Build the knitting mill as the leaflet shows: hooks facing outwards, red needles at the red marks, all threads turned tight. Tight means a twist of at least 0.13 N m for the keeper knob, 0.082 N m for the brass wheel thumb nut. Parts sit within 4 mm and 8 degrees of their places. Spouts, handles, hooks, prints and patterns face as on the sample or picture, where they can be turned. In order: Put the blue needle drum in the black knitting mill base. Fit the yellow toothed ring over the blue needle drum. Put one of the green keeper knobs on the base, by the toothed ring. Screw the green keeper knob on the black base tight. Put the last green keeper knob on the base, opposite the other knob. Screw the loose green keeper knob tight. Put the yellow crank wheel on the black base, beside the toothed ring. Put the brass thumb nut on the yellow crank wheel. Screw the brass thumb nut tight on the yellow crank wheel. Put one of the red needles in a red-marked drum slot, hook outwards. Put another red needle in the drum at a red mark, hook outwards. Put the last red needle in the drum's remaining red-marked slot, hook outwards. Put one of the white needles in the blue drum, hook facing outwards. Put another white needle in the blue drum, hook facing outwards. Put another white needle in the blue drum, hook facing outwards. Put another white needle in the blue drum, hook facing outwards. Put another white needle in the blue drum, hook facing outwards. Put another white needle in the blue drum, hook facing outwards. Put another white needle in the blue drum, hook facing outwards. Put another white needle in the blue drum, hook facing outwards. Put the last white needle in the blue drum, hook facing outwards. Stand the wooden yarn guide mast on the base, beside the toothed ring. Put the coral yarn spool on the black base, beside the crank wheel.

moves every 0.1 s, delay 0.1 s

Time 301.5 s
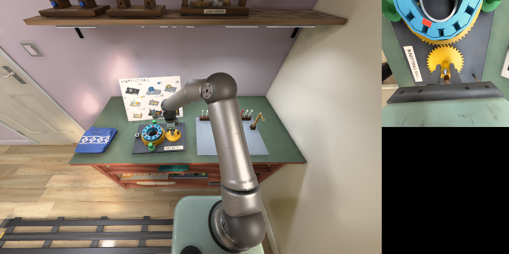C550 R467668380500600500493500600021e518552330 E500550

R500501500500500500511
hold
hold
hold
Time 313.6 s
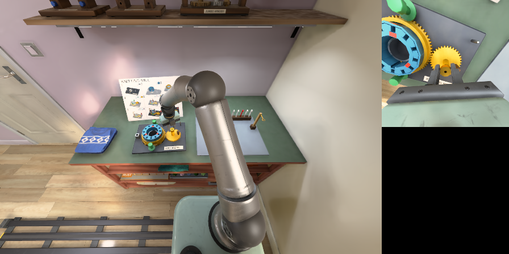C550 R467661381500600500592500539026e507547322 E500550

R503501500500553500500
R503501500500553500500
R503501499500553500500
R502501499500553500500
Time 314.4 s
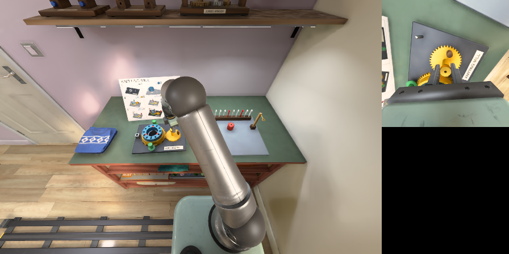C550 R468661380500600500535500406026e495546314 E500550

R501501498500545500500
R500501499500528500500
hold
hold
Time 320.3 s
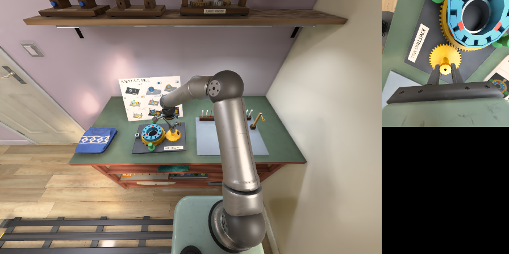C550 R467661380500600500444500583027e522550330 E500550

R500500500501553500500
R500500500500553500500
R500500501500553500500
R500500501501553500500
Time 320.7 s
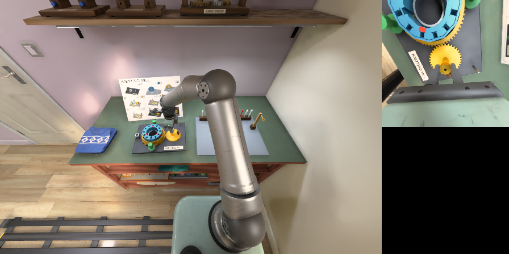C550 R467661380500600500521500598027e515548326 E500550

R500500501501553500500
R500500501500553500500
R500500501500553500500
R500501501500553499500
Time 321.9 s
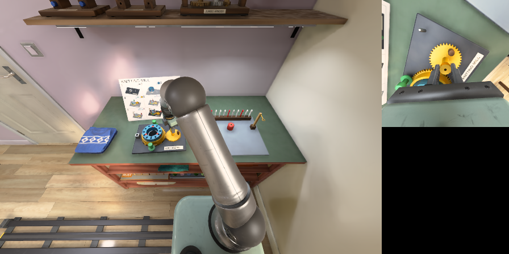C550 R467661380500600500548500412027e494547314 E500550

R501501500500551499500
R500501500500541500500
R500501500500521500500
R501501500500506500500
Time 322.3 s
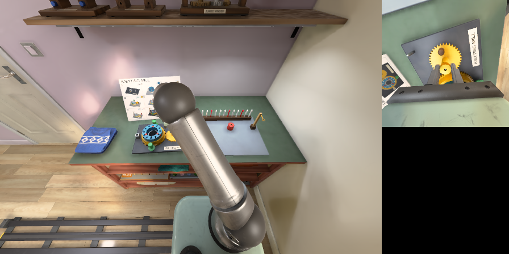C550 R467661380500600500484500401027e488548310 E500550

hold
hold
R500501500499500500510
R500501500499500500506
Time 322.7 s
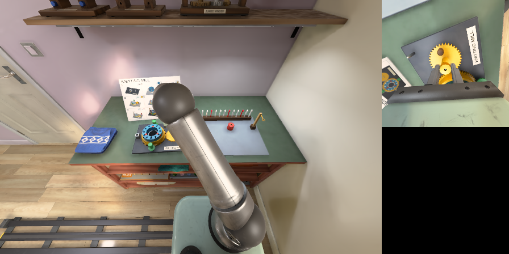C550 R467661380500600500482500402030e488548310 E500550

R500500500
hold
R500500500500492500500
R500500500500472500500
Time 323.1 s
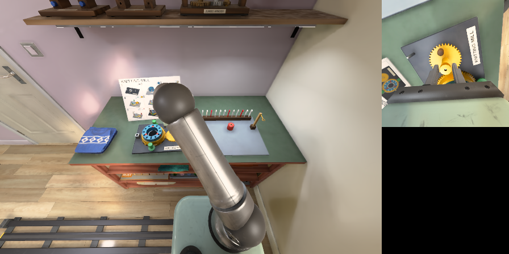C550 R467661380500600499483499401033e488548311 E500550

R500500500500456500500
R500500500500449500500
R500500500500447500500
R500500500500447500500
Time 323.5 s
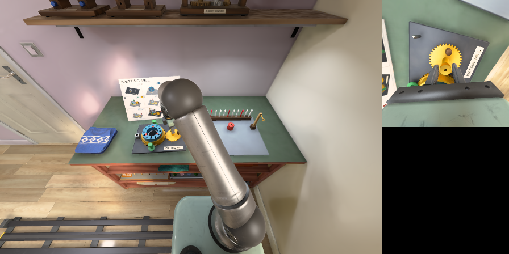C550 R467661380501600500547499412033e492547313 E500550

R500500500500447500500
R500500500500447500500
R500500500500447500500
R500500500500447500500
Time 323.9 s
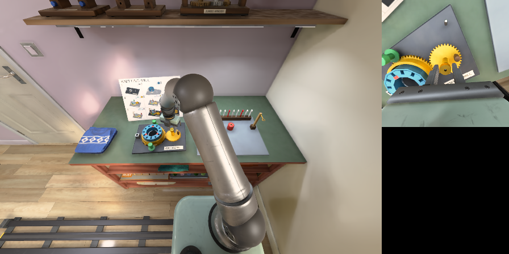C550 R467661380501600500596499474033e499546317 E500550

R500500500500447500500
R500500500500447500500
R500500500500447500500
R500500500499448500500
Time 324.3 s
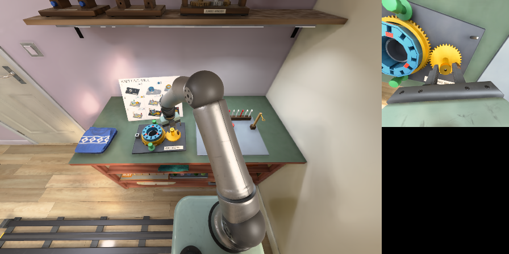C550 R467661380500600501585499552033e506546320 E500550

R500500500499448500500
R500500501500447500500
R500500500500447500500
R500500500500447500500e520506511
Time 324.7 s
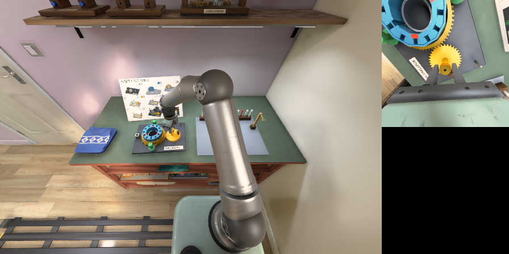C550 R467661380500600501522499598033e513547324 E500550

R500500500500447500500
R500500500500447500500
R500500500500447500500
R500501500500447501500
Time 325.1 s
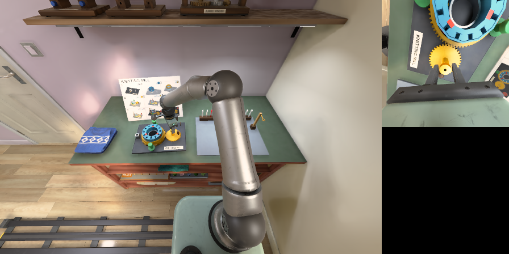C550 R467661380500600500444500583033e521550329 E500550

R500500500499447500500
R500500499500447500500
R500500500500448500500
R500500500500450500500
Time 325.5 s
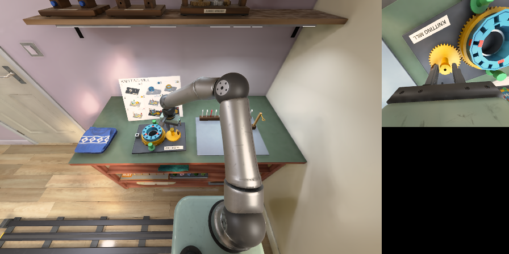C550 R467661379500600500401500517033e528554333 E500550

R500500500500459500500
R500501500500478500500
R500500500
R500500500
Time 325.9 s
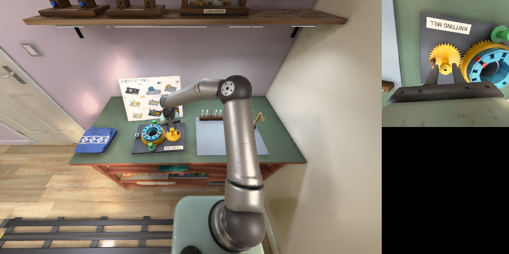C550 R467661380500600500405500469033e532557336 E500550

hold
R500500500500500500491
R500500500
hold
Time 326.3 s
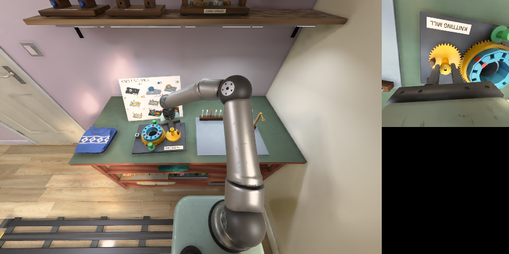C550 R467661380500600500405500469027e532557336 E500550

hold
R500500500500508500496
R500500500500528500500
R500500500500544500500
R500500499500551500500
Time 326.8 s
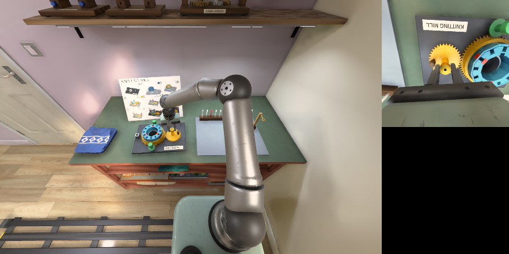C550 R467661380500600500401500488027e531556335 E500550

R500500499500553500500
R500500499500553500500
R500500499500553500500
R500500500500553500500
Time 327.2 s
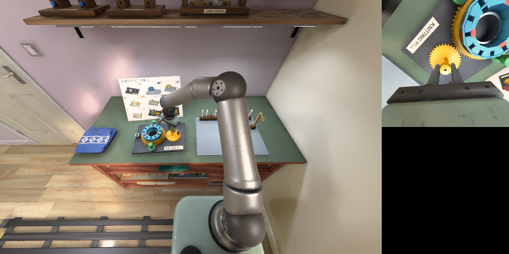C550 R467661380500600500422500562027e524552331 E500550

R500500500500553500500
R500500500500553500500
R500500500500553500500
R500500500500553500500
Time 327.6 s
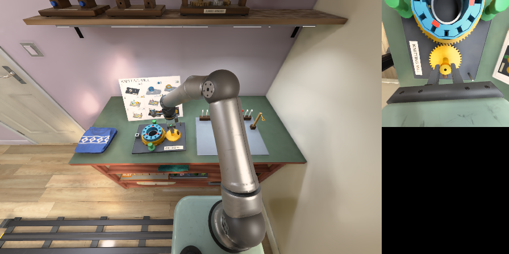C550 R467661380500600500491500600027e517548327 E500550

R500500500500553499500
R500500500500553499500
R500500500500553500500
R500500500500552500500
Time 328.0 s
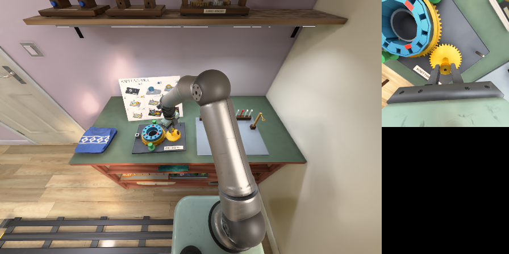C550 R467661379500600500566500575027e510547323 E500550

R500500500500552499500
R500500500500553500500
R501500500500553500500
R501500500500553499500
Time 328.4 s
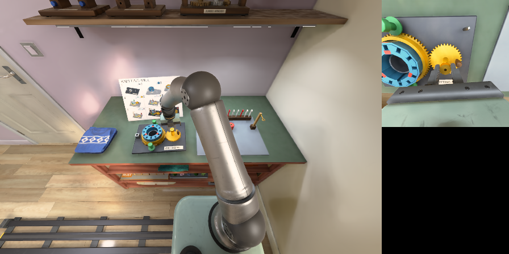C550 R467661379500600500600500504027e503546319 E500550

R501500500500553500500
R501501500500553500500
R501501500500553500500
R501501500500553500500
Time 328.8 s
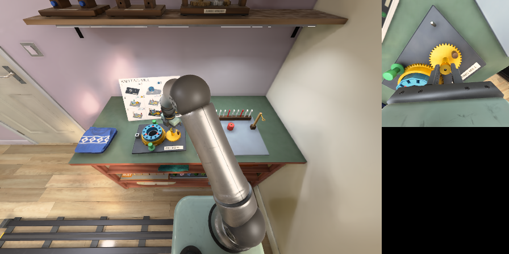C550 R467661379500600500572500431027e496546315 E500550

R501501500499552500500
R501501500500551500500
R501501500500541500500
R501500500500522500500
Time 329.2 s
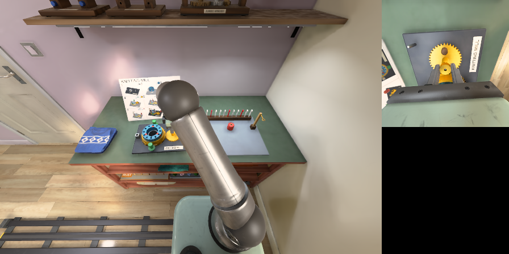C550 R467661379500600500501500400027e490548311 E500550

hold
hold
R501500500500499500510
R501500500500499500507
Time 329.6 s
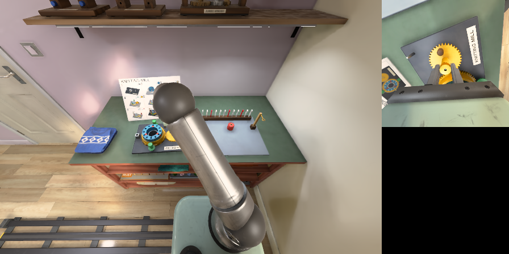C550 R467661379500600500481500402027e488548310 E500550

R501500500500498500500
R500501499500482500500
R500501499500462500500
R500500500500451500500
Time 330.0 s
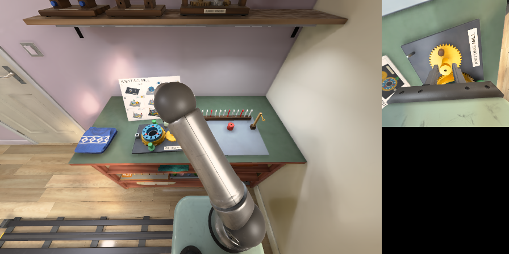C550 R467662379500600500493500400034e489548311 E500550

R499499500500448500500
R499499501500447500500
R500500501500447500500
R500500500500447500500
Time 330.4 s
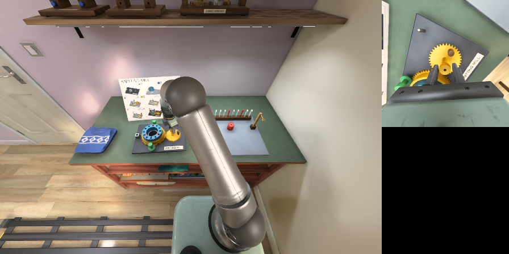C550 R467661379500600500564500423034e495546314 E500550

R500500499500447500500
R500500500500447500500
R500500500500447500500
R500500500500447500500
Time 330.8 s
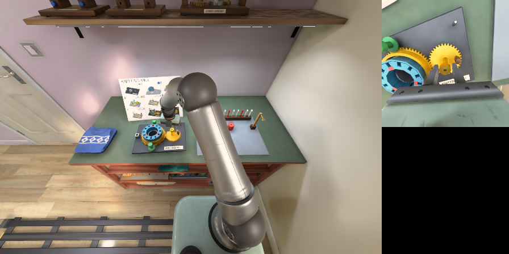C550 R467661379500600500600500494034e502546318 E500550

R500500500500447500500
R500501500500448500500
R500501500500448500500
R500500500500447500500
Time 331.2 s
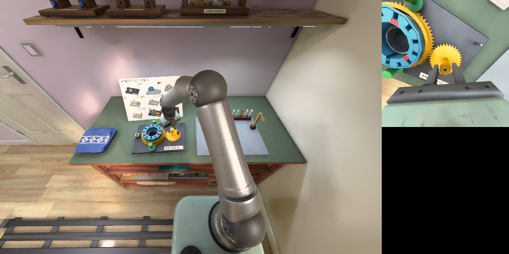C550 R467661379500600501573500568034e509546322 E500550

R500500500500447500500
R500500500500447500500
R500500500500447500500
R500500500500447500500
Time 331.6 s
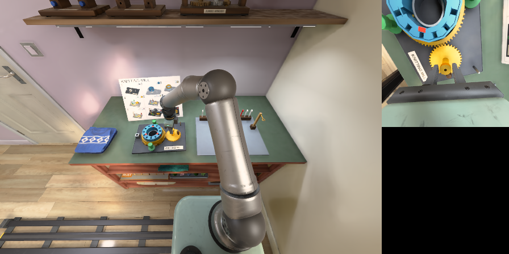C550 R467662379500600500501500600034e516548326 E500550

R500500500500447500500
R500500500500447500500
R500500500500447500500
R500500500500447500500e519510511
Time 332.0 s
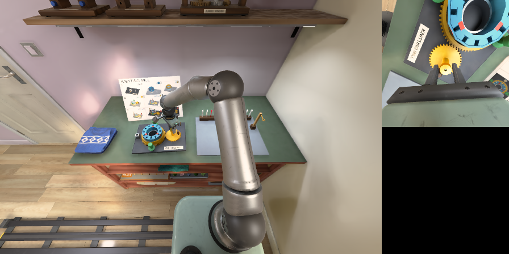C550 R467662379500600500428500570034e523551330 E500550

R500500500500447500500
R501500500500449500500
R500500500500452500500
R500501500500468500500
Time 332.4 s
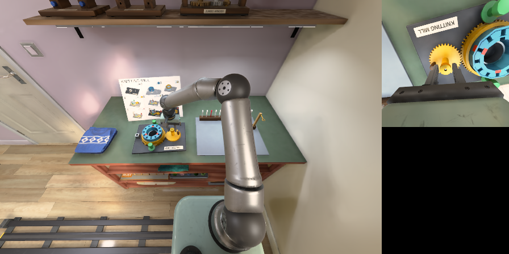C550 R467661379500600500400500497034e530556335 E500550

R500501500500488501500
hold
hold
R500500500500500500490
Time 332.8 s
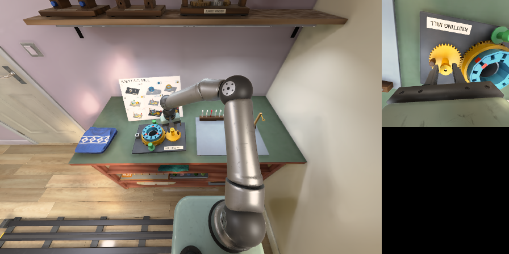C550 R467662379499600500405499469034e533557336 E500550

hold
hold
hold
R500500500500502499497
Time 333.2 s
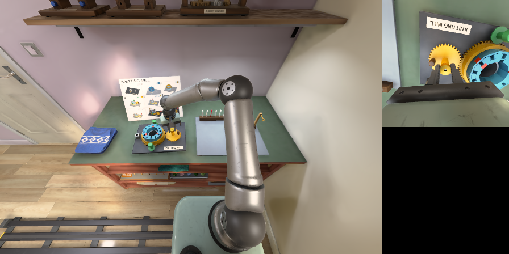C550 R467662379499600500405499469026e533557336 E500550

R500500500499518499500
R500500500499539500500
R500500500500551499500
R500500501500554499500
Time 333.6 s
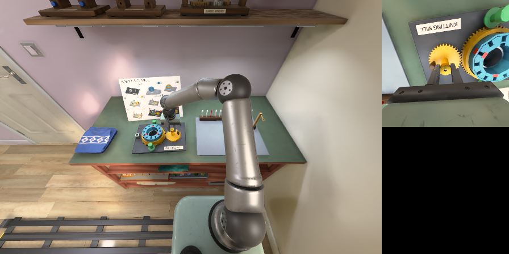C550 R467662379499600499400499508025e530556335 E500550

R500500501500555499500
R500500501499555499500
R500500501499555499500
R500500501500555499500
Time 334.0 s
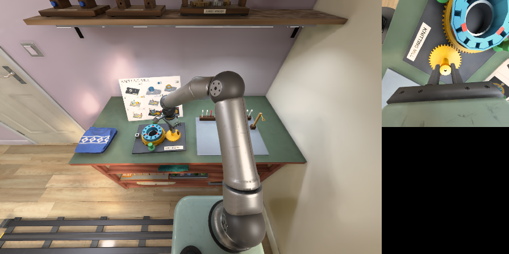C550 R467662380499600499439500579025e523551331 E500550

R500500500500555500500
R500500500499555500500
R500500500500555499500
R500500500500555499500
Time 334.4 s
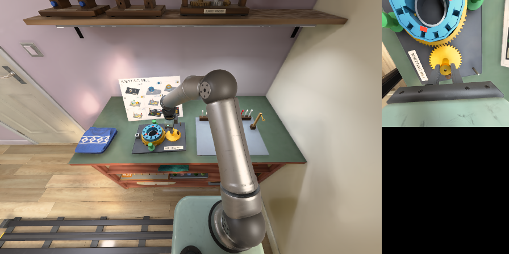C550 R467662380499600500518500598025e516548326 E500550

R500500500499555500500
R500500500500555500500
R500500500500555500500
R500500500500555500500
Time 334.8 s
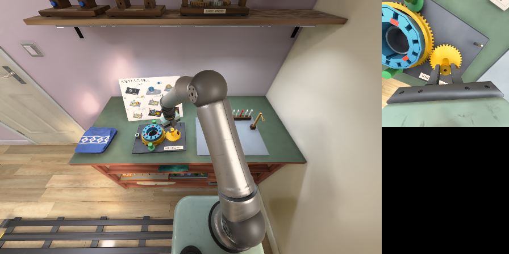C550 R467662380499600501585500552025e509547322 E500550

R500500500500555500500
R500500500500555500500
R500500500500555500500
R500500500500554500500
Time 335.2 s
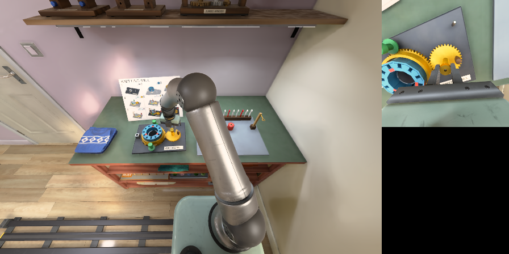C550 R467662380500600501596500471025e501546318 E500550

R499500500500554500500
R499500500500555500500
R499500500500554500500
R499500500500550500500
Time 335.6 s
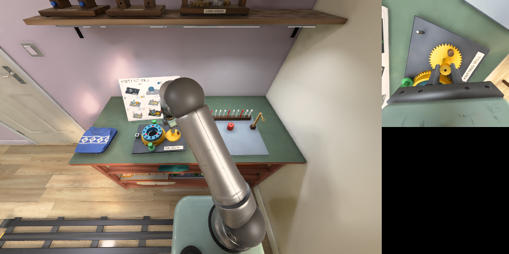C550 R467662380501600500543500410025e494547314 E500550

R499500500500533500500
R499500500500513500500
hold
hold
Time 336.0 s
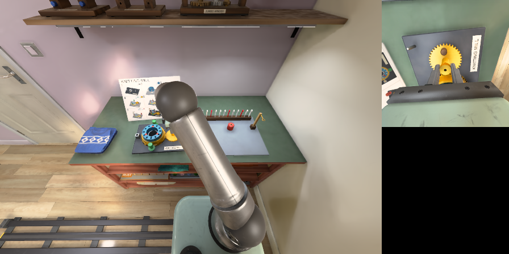C550 R467662379501600500506500400026e489548311 E500550

R500500501500502500510
R500500501500502500507
hold
hold
R500496499500500500500
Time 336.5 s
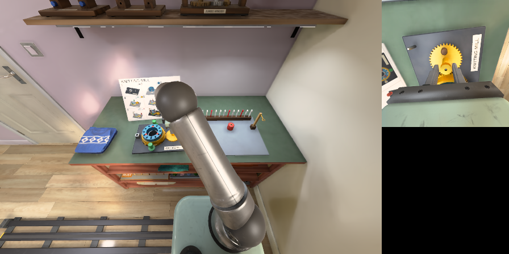C550 R467662380501600500505500400033e489548311 E500550

R500486499
R504473502500497500500
R513460508500492500500
R525458515500485501496
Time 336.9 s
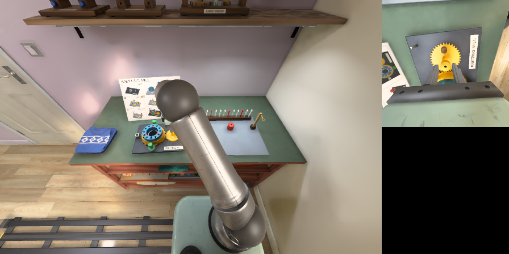C550 R468656380501600500506500400033e491545309 E500550

R537469522500476501500
R545482527500471500500
R547491528500469500500
R548494528500469500495
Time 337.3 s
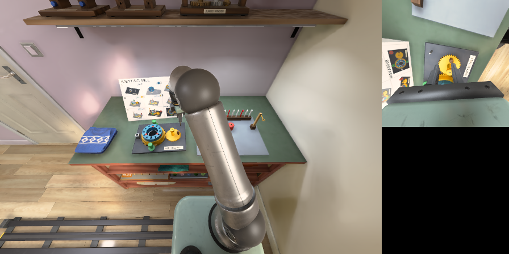C550 R482642389500600501538501408029e503540311 E500550

R549495528500469500500
R548495528500468500500
R548495528500468500500
R548495529500468500493
